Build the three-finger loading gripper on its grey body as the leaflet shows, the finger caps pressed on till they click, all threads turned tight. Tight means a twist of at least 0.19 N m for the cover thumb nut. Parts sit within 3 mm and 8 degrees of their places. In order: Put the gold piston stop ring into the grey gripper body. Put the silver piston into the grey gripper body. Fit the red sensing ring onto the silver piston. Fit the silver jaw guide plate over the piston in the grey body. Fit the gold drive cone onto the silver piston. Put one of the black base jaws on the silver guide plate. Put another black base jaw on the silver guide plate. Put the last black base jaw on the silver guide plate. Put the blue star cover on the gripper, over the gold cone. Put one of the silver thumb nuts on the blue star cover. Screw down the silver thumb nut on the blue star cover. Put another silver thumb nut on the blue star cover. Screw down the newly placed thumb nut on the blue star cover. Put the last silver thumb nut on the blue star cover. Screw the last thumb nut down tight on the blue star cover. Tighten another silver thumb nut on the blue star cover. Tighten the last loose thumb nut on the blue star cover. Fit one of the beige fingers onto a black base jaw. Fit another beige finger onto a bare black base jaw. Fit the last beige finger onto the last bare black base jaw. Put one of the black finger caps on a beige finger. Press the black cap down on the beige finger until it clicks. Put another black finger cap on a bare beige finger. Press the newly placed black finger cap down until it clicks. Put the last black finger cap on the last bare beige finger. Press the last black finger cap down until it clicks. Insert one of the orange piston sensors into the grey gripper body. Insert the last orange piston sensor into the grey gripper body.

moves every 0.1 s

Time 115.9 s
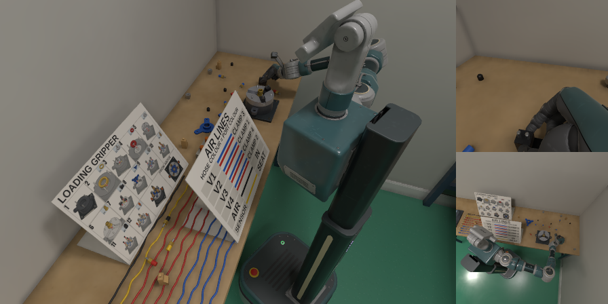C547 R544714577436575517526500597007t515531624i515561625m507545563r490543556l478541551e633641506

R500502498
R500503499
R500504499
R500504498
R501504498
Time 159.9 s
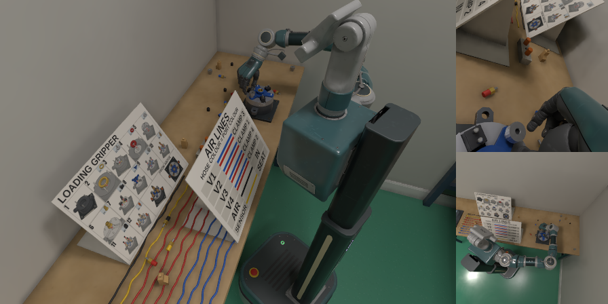C547 R522694524500600500424500435010t515529624i515565625m506544574r490540566l479539559e614633514

R511498482
R516499480i500501501
R512499475
R507499479t514506501
Rt516513500
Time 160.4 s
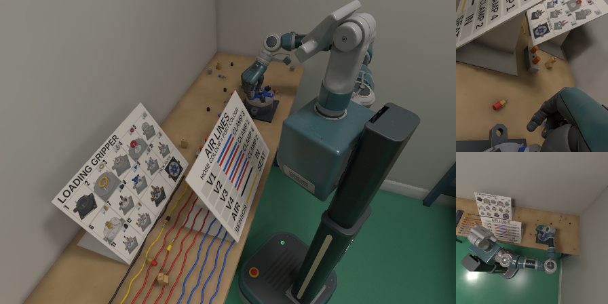C547 R527693516500600501424500435016t513523625i515566626m506544574r490540566l479539559e621633512

R499500497t507508499
Rt501501500
Rt497498500
hold
R501499499
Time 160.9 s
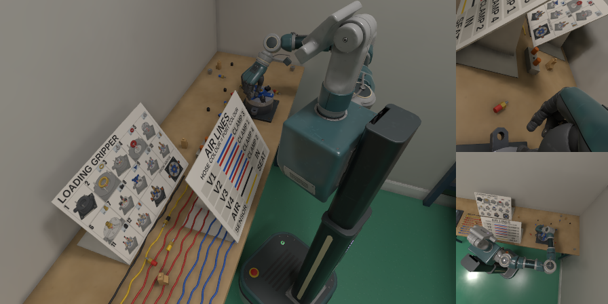C547 R527694515500600500424500435011t516529624i515566626m506544574r490540566l479539559e621633512

hold
hold
hold
R500493499
R501486501500501500500t500497500i500502500
R507481509500508500500t500492500i500508500
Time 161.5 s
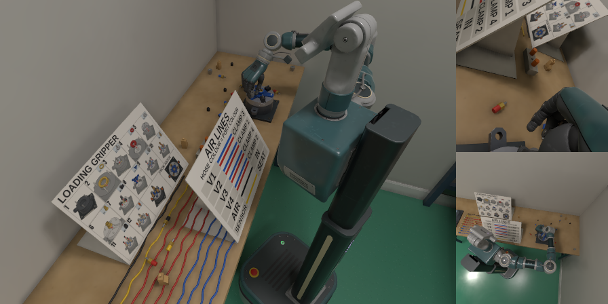C547 R527691516500600500423500436012t515528624i515566626m506544574r490540566l479539559e621632511

R515481519500515500500t500492500
R523486529500522500500
R527493536500528500500e529500486
R528497539500530500500
R528499540500530500500
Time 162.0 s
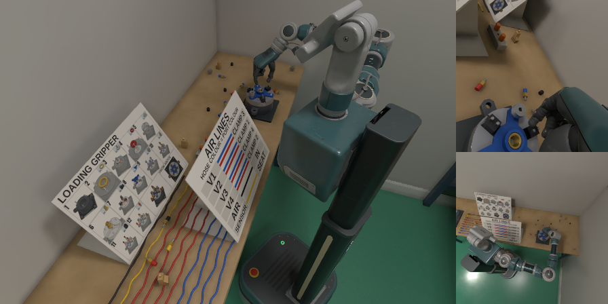C547 R539685532500600500404500473023t515520624i515574626m506544574r490540566l479539559e634632505

R529500540500530500500
R529500539501530500500
R529499539501530500500
R528499539501530500500
R528499539500530500500
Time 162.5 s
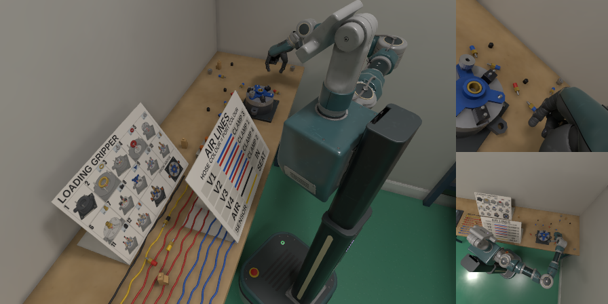C547 R554685555500600500405500530023t515520624i515574626m506544574r490540566l479539559e643636500

R529499539500529500500
R529500539501529500500
R529501538501530499500
R528503538500530499500
R527505539500530500500
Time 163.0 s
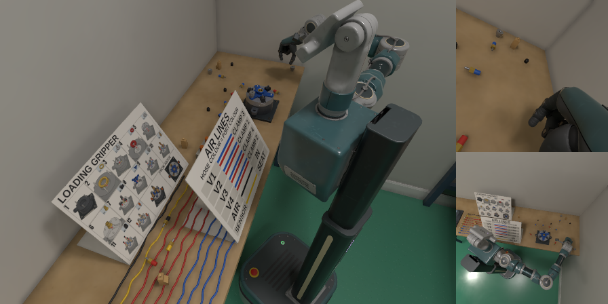C547 R569686575500600499431500572023t515520624i515574626m506544574r490540566l479539559e644636499

R527509539501530500500e488495508
R528512538501529499500e484493510
R527514538501529499500
R527517537501529499500
R524525533500526499500
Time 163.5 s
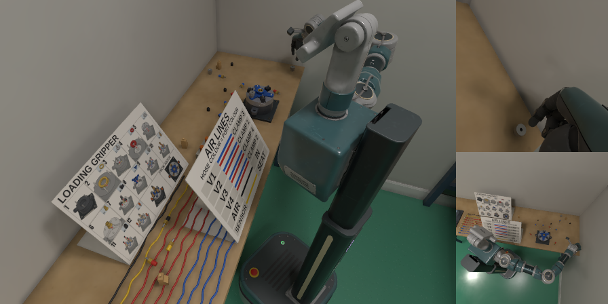C547 R585693599499600500485500599023t515520624i515574626m506544574r490540566l479539559e635634505

R520530528500522499500
R513531518501515499500
R506528508501507500500
R502517501
hold
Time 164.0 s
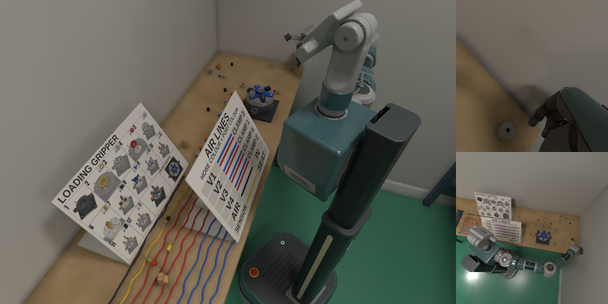C547 R592708608499600500508501600023t515520624i515574626m506544574r490540566l479539559e625637510

hold
hold
hold
hold
R499499497
hold
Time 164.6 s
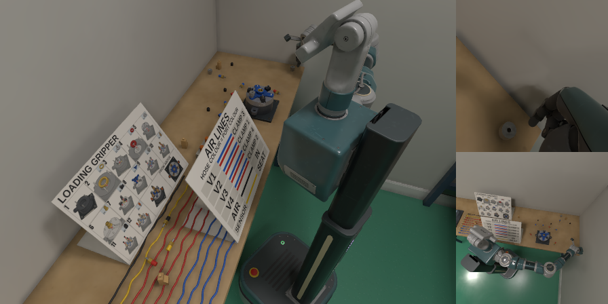C547 R592708608499600500508500600023t515520624i515574626m506544574r490540566l479539559e625637510

hold
R500499497500501500500
hold
hold
R490506504
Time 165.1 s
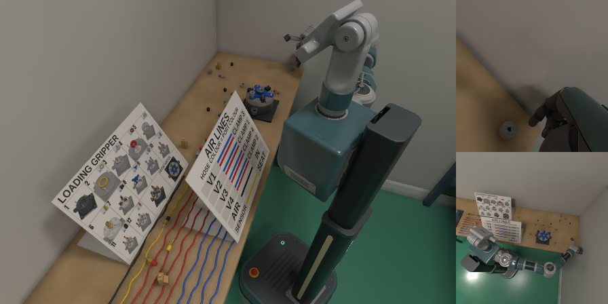C547 R591708608499600500509500600023t515520624i515574626m506544574r490540566l479539559e625637510

R482514509501499499500
R485518506
R495515501t500503500i500496500
R502510498t500505500i500494500
R501505497t500505500i500494500
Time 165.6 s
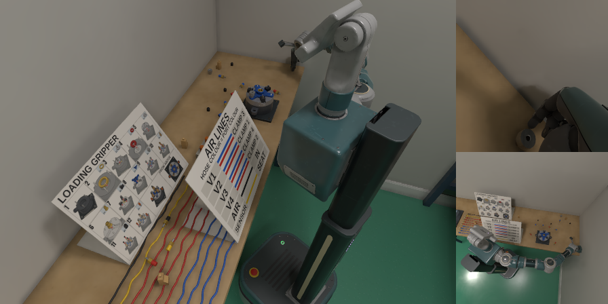C547 R587716611500600500508500600020t515522624i516571626m506544574r490540566l479539559e617641513

R500502497t500504500i500494500
R499501498t500504500i500494500
Rt500504500i500494500
Rt500504500i500499499
Rt500501500i500496499
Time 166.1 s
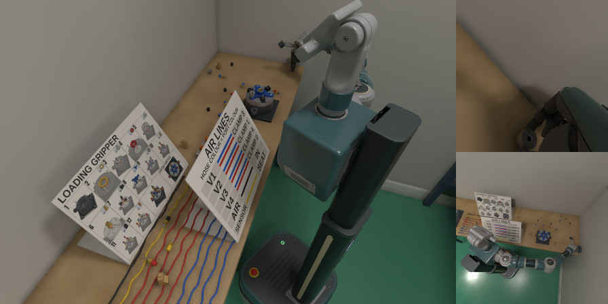C547 R587717611500600500508500600012t515527625i515564626m506544574r490540566l479539559e617641513

Rt500506499i501491498m500500499r500500499l500500499
R500497497t501510497i502487496m500500497r500500497l501500497e496498502
R500492497t501512497i502487496
R499484497t501513496i502487496m500500497r500500497l501501497
R497471493i501489497m500500497r500500497l501500498
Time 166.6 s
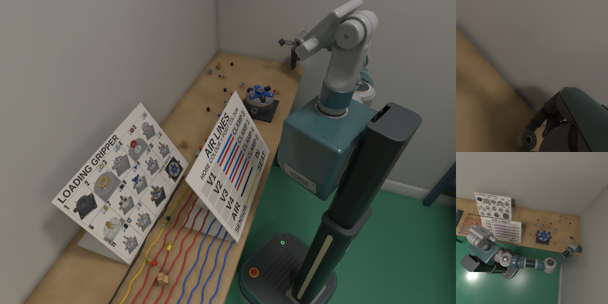C547 R586713611500600500508500600010t515527624i516562625m506544571r490540562l479540556e618639513

R492458487500499500500t501513497m500500497l500500498
R483453476500498500500i501488496m500500497r500500497l500500498
R474454465500497500500
R467460457499495500500i502487496m500500497r500501497l500501498
R463469452499494500500e514492492
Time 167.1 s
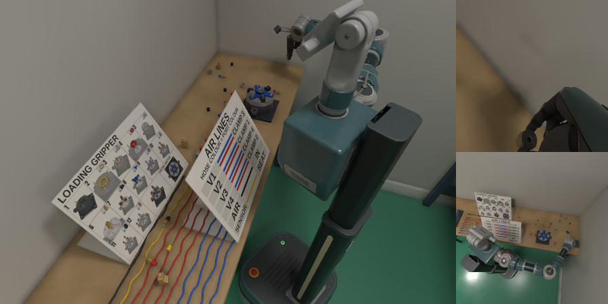C547 R574690595500600501502499600010t515527624i515562625m506544566r491541558l479540553e630632508

R461479449499494499500i502488497m500500497l500501498e508493495
R460486447499495499500m500500497r499501498e504495497
R459492447499495500500e499495500
R458498446499494500500
R458500445499494500500
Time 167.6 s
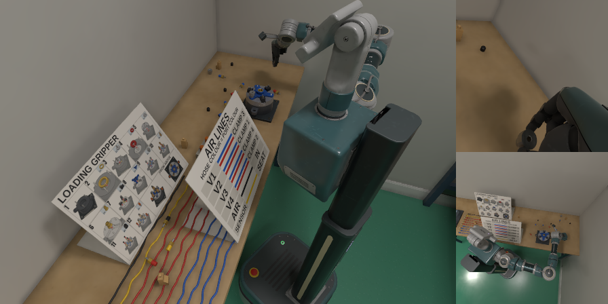C547 R553685567501600501492499600010t515528624i515562626m506544563r490542556l478541551e632629506

R458501446500494500500m500501500r500502499l500501499
R460503448500494500500e481494508
R464506452499494500500e479492508
R473510464499496500500
R483513477499498500500
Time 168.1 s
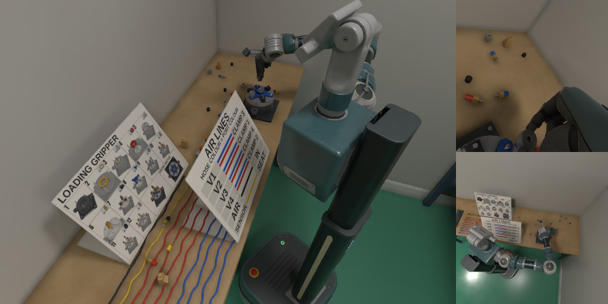C547 R535688544501600501483499599011t515528624i516562626m506545563r490543555l478542550e622626510

R492509489
R498503495500499500500
hold
hold
hold
hold
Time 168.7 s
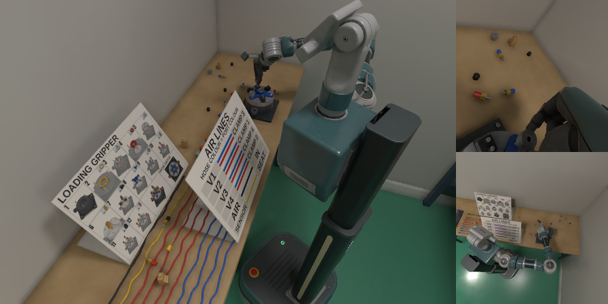C547 R534690542501600501482499598011t515528624i516562626m506545563r490543555l478542550e620627511

R500499500
hold
hold
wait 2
R500500499501500501500
R500502499502500501500
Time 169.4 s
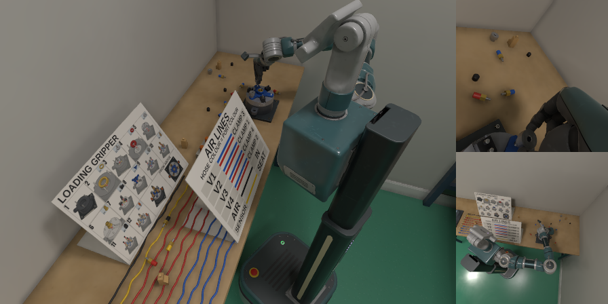C547 R534690542501600501482499598011t515528624i516562626m506545563r490543555l478542550e621627511

R501503499
R500503499
R500503499
R500503499
R500503499
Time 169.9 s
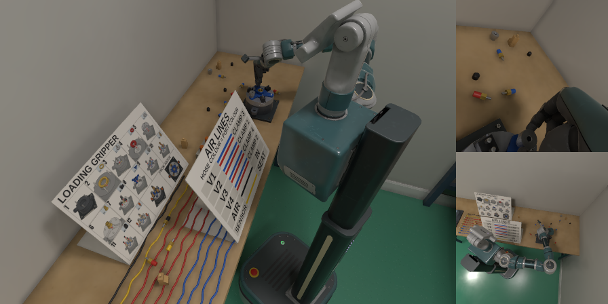C547 R534692542500600502482498598011t515528624i515562626m506545563r490543555l478542550e621628511

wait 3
R500500498t502509498i501490497
Rt501503499i501497499
Rt500499500i500501500
Rt500498500i500501500
Rt500498500i500501500
Rt500497500i500502500
Rt500496500i500506499m500500502r500499501l500499501
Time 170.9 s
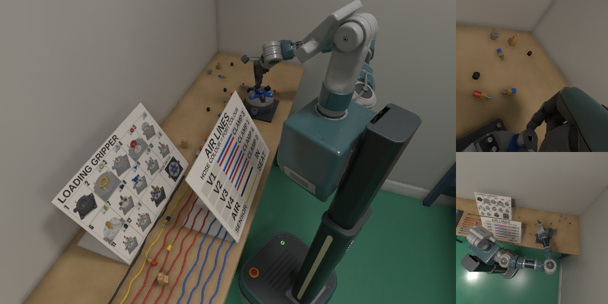C547 R534693543500600502482498598015t515526624i515566626m506545563r490543555l478542550e620628511

Rt500498500m500501504r500499502l501497503
Ri500503499m500498507r500498506l500499504
Rt501501500m500498508r500499504l500499503
Ri500499500m500499506r500497504l501499506
Rm500500502r500499505l501499504
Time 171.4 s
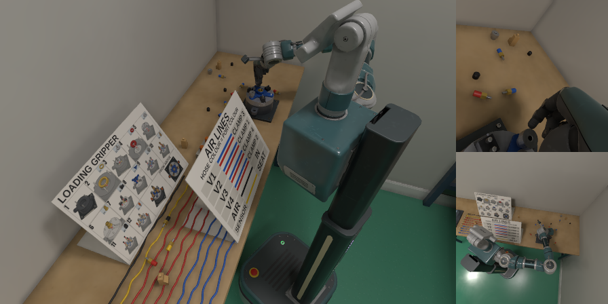C547 R534693542500600502482498598017t515524624i515570625m507543572r490541561l478539555e620628511

R500498498m500500502l501500504
R500497498r500501503
R498497497t500502500i500498500
R492498490499500500500t500504500i500496500r500500501
R487499484497500500500
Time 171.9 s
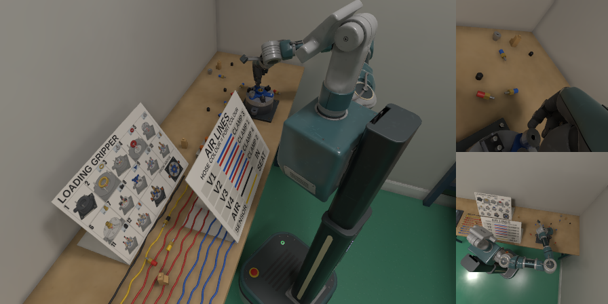C547 R532692541500600502482498598015t515526624i515569625m507543574r490540566l479539559e619628512

R497499492
R513499503t500505498i501493498m500501498r500500498l500500498
R524499503t500511497i501489497m500500497r500500497l500500497
R526500500m500500497r500500497l501500497
R516500508m500500497r500500497l501501497e513500495
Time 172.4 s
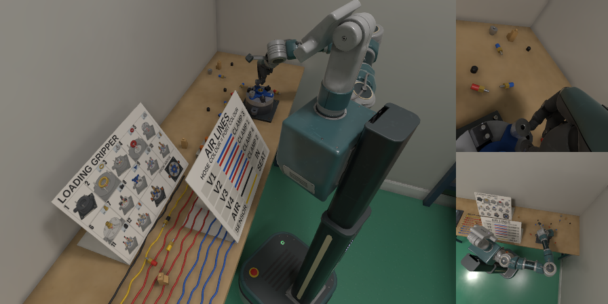C547 R538692541500600500482500598003t515537622i515567625m507543571r490540563l479539557e625629510

R500499519m500500497r500500497
R486499512t500490503i499506502m500500502r500500502l500500504
R480501497m500500502r500499503l500499504
R476500494t503489503l500499504
R474499495t507493502m500500502r500500502
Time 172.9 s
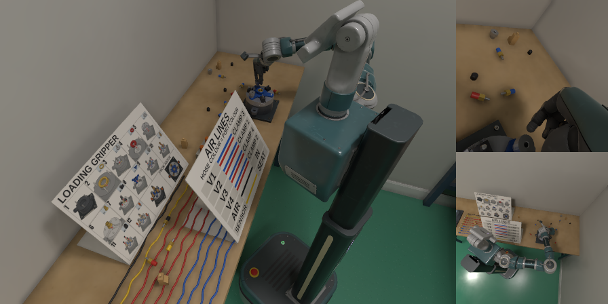C547 R532692544501600499482501598018t506521625i515564625m507543571r490539564l479539559e619627512

R483499486t510502501
R499500477t510507500m499500502
R514499485t503504499m499500502
R521498501t500503499
R523500503e524502492
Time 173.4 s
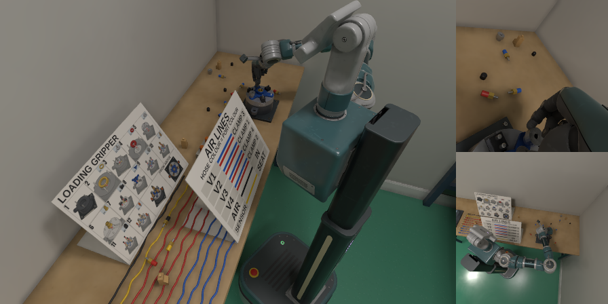C547 R532692540499600500481500598013t517528624i517568626m506543574r490540565l479539560e620628511

R526501500
R516500508i499492499
R500499521i500492499
R486500513i500498500
R479500497i500501500
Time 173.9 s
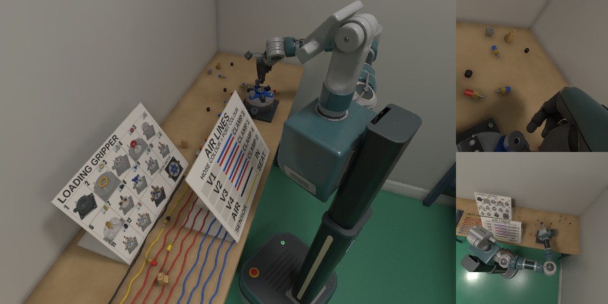C547 R536693546501600500482501598011t511528624i515564625m506543574r490540566l479539560e623628510

R477499493
R476499496t507502501
R484499488t509507500
R499499477t506509499
R514499485t501502500e514501496
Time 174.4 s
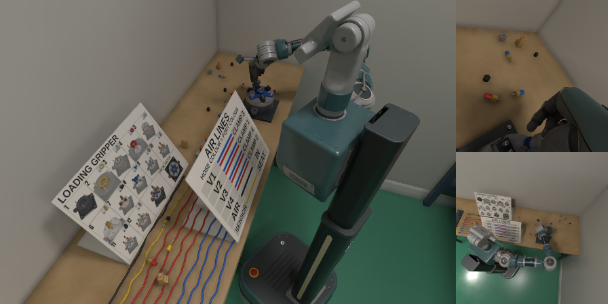C547 R529693539500600500482500598010t517529624i515565625m506543574r490540566l479539560e616627513

R521499500t499500500e519503494
R523500503e524503492
R525501500i499496499
R515500509i499492499
R500499521i500492499
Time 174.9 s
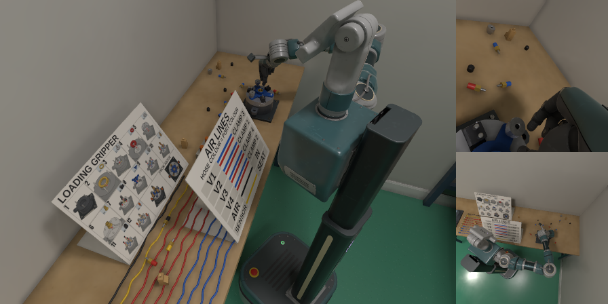C547 R539692543500600500482500598010t516529624i515566626m506543574r490540566l479539560e626629509

R486500512i500498500
R480500496
R477499493i500502500
R476499497t507502500
R484499488t509506500
